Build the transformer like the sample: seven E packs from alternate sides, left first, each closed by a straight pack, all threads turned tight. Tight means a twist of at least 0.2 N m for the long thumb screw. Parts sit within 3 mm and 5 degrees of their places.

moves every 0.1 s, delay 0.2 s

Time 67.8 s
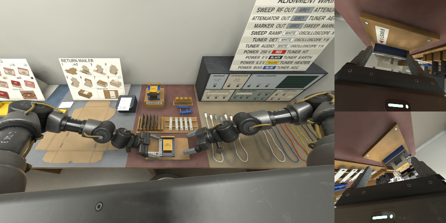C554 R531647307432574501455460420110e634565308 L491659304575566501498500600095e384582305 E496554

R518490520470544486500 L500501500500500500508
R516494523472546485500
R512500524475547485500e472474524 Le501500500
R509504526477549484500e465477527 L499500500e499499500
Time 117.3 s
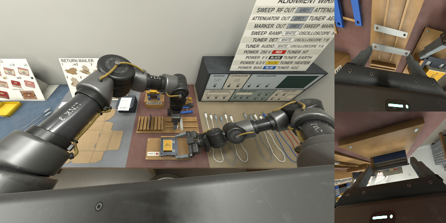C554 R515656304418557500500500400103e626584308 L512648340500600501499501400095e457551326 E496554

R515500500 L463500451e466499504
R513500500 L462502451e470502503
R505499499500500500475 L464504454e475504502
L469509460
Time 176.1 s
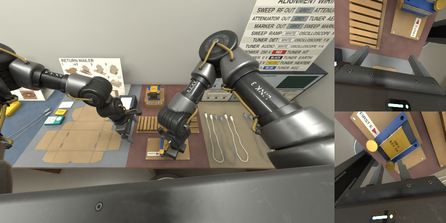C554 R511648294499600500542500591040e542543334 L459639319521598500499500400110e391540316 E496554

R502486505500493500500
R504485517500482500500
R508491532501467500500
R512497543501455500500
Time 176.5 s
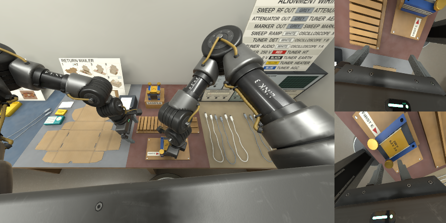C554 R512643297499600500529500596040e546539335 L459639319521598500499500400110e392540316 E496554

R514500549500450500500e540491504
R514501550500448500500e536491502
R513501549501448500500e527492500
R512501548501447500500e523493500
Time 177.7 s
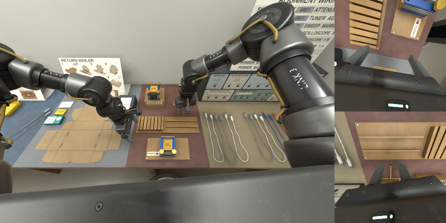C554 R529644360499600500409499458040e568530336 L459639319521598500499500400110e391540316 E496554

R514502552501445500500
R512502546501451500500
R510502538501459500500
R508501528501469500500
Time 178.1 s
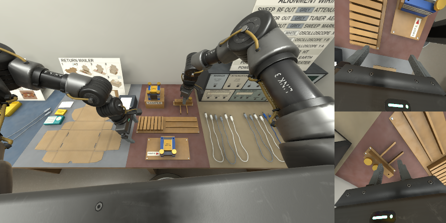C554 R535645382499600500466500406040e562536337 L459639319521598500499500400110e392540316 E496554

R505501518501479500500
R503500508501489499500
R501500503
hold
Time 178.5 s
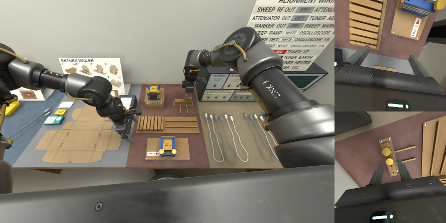C554 R538645390500600500499500400040e560543337 L459639319521598500499500400110e391540316 E496554

hold
R499509499e502514501
R498517500e499522501
R499519499e498521500
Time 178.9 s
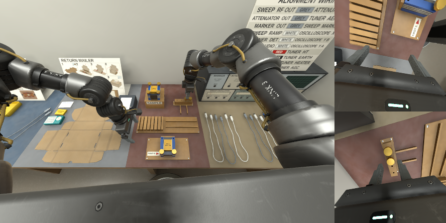C554 R538646391500600501499501400040e560545338 L459639319521598500499500400110e391540316 E496554

R499513500500500500473e498515500
R500507499e499507501
Re500502500
hold
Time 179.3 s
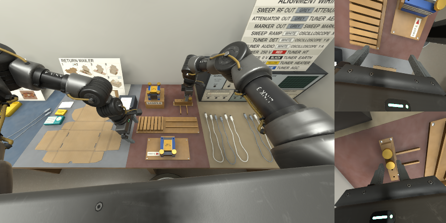C554 R537652391500600500499500400025e559552337 L459639319521598500499500400110e391540316 E496554

R500499500
R500495500
R500490500
R500485500e504492500
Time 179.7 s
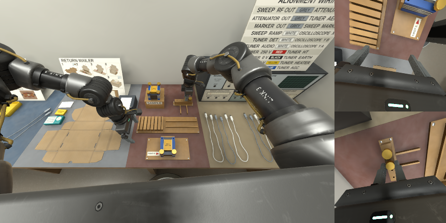C554 R537652391500600500499500400024e559551338 L459639319521598500499500400110e391540316 E496554

R500482500e505493501
R500480500e505491500
R500479499e506491500
R500479500e505493500
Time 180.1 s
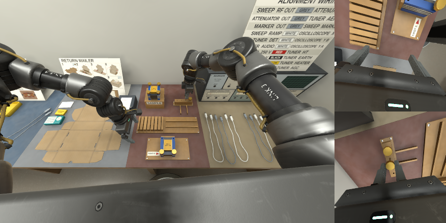C554 R537645391500600501499501400024e561548338 L459639319521598500499500400110e391540316 E496554

R499482498499499500500e505493501
R494488487499495500500e510492500 Le502497501
R487495475500490500500
R480498462500484500500
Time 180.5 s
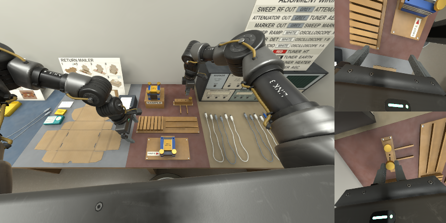C554 R536637389500600500502500400024e564544338 L459639319521598500499500400110e392539316 E496554

R474499450500479500500
R470498444500477500500
R470498444499477500500
R470498444499477500500
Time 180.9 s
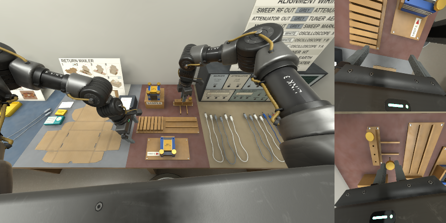C554 R526637370500600501530501405024e570539337 L459640319521598500499500400110e392539316 E496554

R470498444499477500500
R470498444499477500500
R470499443499477500500
R470499444500477500500
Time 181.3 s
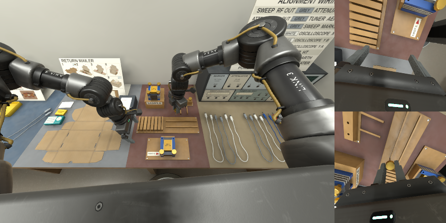C554 R513636346500600501560500420024e565536337 L459640319521598500499500400110e392539316 E496554

R471499445500477500500
R474498451499480500500
R478499458499483500500
R484499470499488500500e475497494
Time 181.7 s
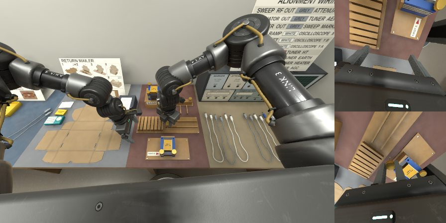C554 R501636324500600501582500443024e552535336 L459640319521598500499500400110e392539316 E496554

R489499480500492500500
R495499490500496500500
R498500496500498500500
hold
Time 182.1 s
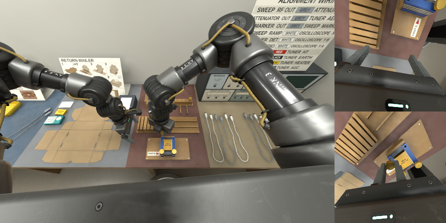C554 R496635314500600500589500455024e544534334 L459639319521598500499500400110e392539316 E496554

hold
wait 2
R500502499499500499500
R499505499
R499506500499500499500
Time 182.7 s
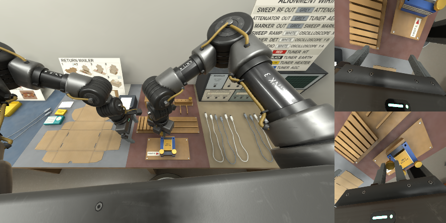C554 R496635314500600500590500455024e543534334 L459639319521598500499500400110e392539316 E496554

R500507500499498499500
R500508500500488500500
R501510499500476500500
R501511500500468500500
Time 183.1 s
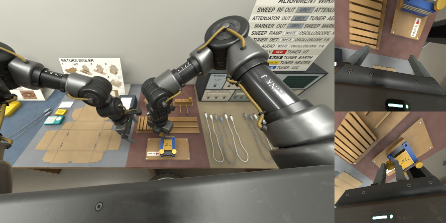C554 R495638314502600499591498458024e542536334 L459639319521598500499500400110e392539316 E496554

R501512500500466500500
R501513500501465500500
R500513500500467500500
R500510500500479500500
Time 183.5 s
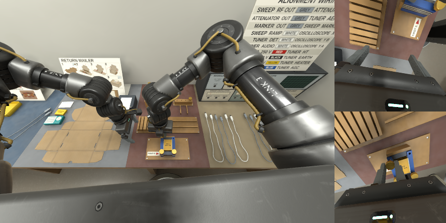C554 R496643314502600500600498503024e540538333 L459639319521598500499500400110e392539316 E496554

R500506500
R500502499500503500500
R500500499500511500500
R500500499500530500500
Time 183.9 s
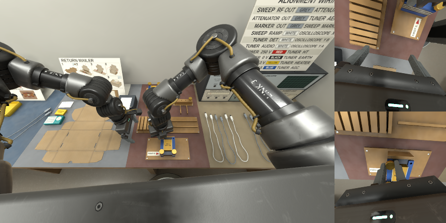C554 R496647314502600500596498528024e539540333 L459639319521598500499500400110e392539316 E496554

R500500499500548500500
R500501499500557500500e507511503
R500501499500559500500
R500500500500560501500
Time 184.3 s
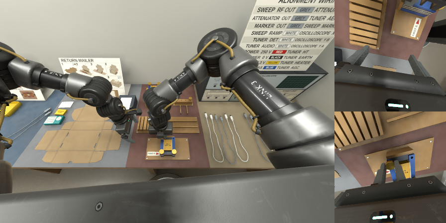C554 R496647314502600500597498477024e541543334 L459639319521598500499500400110e392539316 E496554

R500500500500560501500
R500500500500560500500
R500501500500560500500e506510502
R500501500500560500500
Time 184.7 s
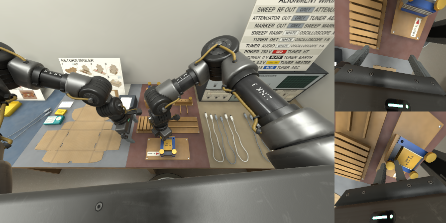C554 R496647314500600498545498411024e545549335 L459639319521598500499500400110e392539316 E496554

R500500500500560500500
R500500500500559501500
R500501500500559501500e504502501
R500501500500559500500e499495500
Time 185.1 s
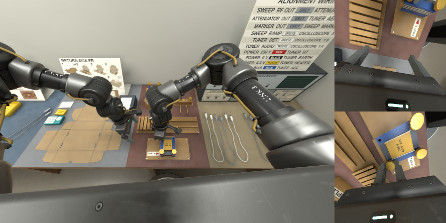C554 R496647314499600499460498408024e547553336 L459639319521598500499500400110e392539316 E496554

R500501500499560500500
R500501500499560500500e500501500
R500501500500559500500e496498499
R500501500500559500500
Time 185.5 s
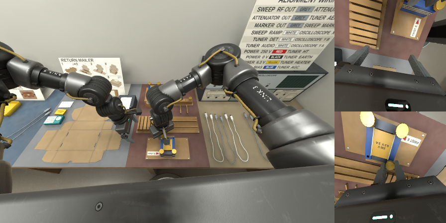C554 R496647314498600500404498472024e547552336 L459639319521598500499500400110e392539316 E496554

R500501500500560501500e499499500
R500501500500559501500e496494499 Le499501499
R500500500500560500500
R500500500500560500500e496497499 Le500500500
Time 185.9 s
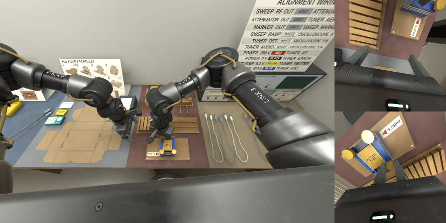C554 R496647314498600502416498555024e546552336 L459640319521598500499500400110e392540316 E496554

R501500500500560500500e495496499
R500500500500559500500
R500500500500559500500e498499500 Le500501500
R500500500500560501500e497496500
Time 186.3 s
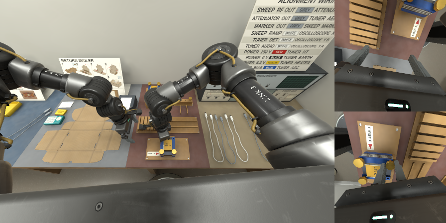C554 R496647314500600503488498599024e544552335 L459639319521598500499500400110e392540316 E496554

R500500499500555501500
R500500500500535500500
R500500500500513500500
hold
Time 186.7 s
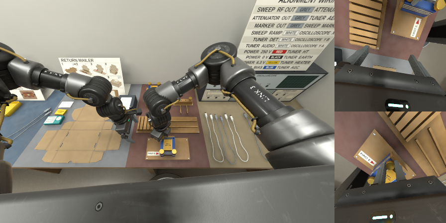C554 R496647314502600502564498577024e544552335 L459639319521598500499500400110e392539316 E496554

hold
R500501500500500500516
hold
R501500500
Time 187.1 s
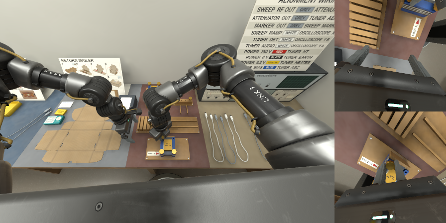C554 R496647314502600502568498574024e544552335 L459639319521598500499500400110e392539316 E496554

hold
R500498500500499500500
R502491502500496500500e502489501
R505484507500489500500e507481502
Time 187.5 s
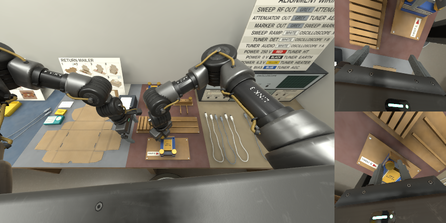C554 R496647314502600502568498574040e544552335 L459639319521598500499500400110e392539316 E496554

R513487520500472500500e519482504
R520494531499455500500e526486504
R525499538499446499500e528485504
R526500540499443499500e528485503
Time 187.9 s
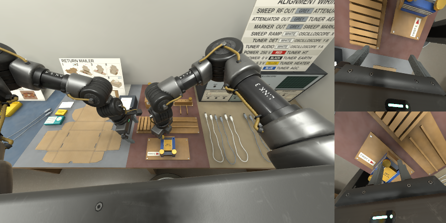C554 R500642320501600502543498590040e551545337 L459639319521598500499500400110e392539316 E496554

R526502539499442500500e527488502
R525502539499442500500e523489501
R525502540500442500500e516487499
R526502540500442500500
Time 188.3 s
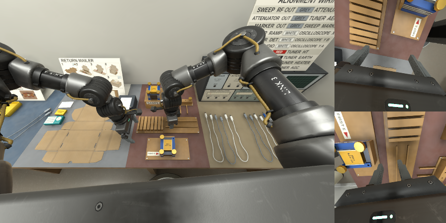C554 R511643336501600501463500593040e562540337 L459640319521598500499500400110e392540316 E496554

R526501539500442500500
R525501539500442500500
R525501539500442500500e501491499
R526501540500441500500e497491499
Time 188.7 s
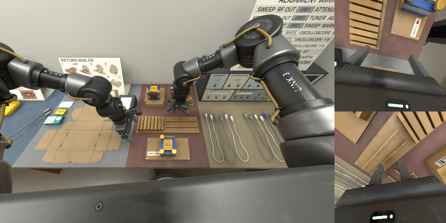C554 R521643353500600500406500533040e567535337 L459639319521598500499500400110e392539316 E496554

R524501538500444500500e496494499
R523502537501446500500e497500500
R523501537501446500500e502510502
R524501537500445500500e506519503
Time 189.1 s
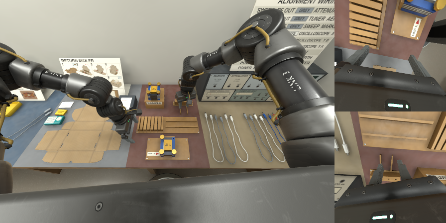C554 R532644370500600500412500453040e566533336 L459639319521598500499500400110e392540316 E496554

R523502533500450500500e505522503
R520502529501456500500e502521502
R515501522501466500500e500518501
R510500515500476500500e497512501
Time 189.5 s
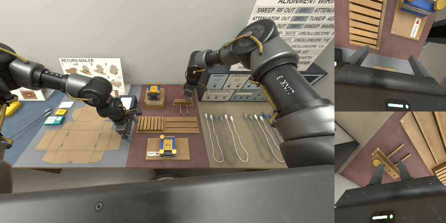C554 R542645385500600500468500405040e568541337 L459639319521598500499500400110e391540316 E496554

R506500509500486500500e498508501
R502500504500494500500e499505501
R501500501501498500500e500503500
Re501500500
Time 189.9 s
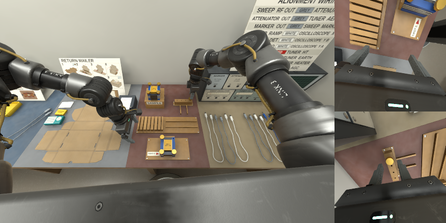C554 R546645391500600500498500400040e567545338 L459639319521598500499500400110e392540316 E496554

hold
hold
R500501500
hold
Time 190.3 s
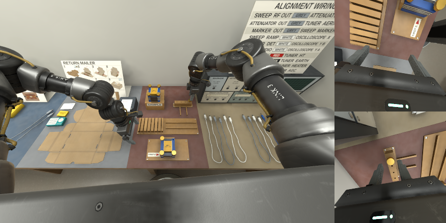C554 R546650391499600501499501400040e567550338 L459644319521598500499500400110e392544317 E496554

R500502500
R499509500
R498516499e495519500
R498517500e494521499
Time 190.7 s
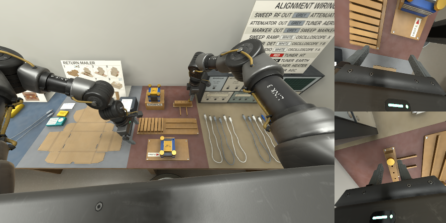C554 R546651391500600501499501400040e567551338 L459644319521598500499500400110e392543317 E496554

R499513500500500500473e495515499
Re498507500
hold
hold
